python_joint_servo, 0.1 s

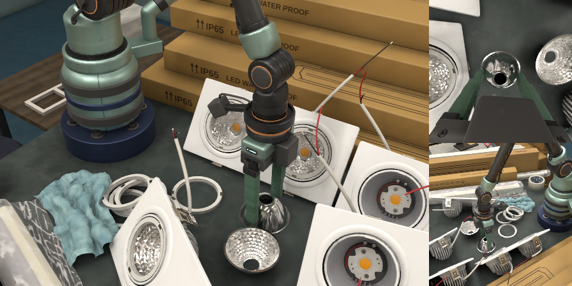R joints -24 26 124 27 0, 321 145 31, 3 1 -100, 41 -91 0, 60. Camera 762 -181 581, -69 37 -62, 47 88 0
arm.servo_j([-0.426, 0.461, 2.169, 0.478, 0.000])
arm.gripper.move(0.060)

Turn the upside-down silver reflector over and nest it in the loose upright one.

arm.servo_j([-0.423, 0.433, 2.184, 0.504, -0.003])
arm.gripper.move(0.057)
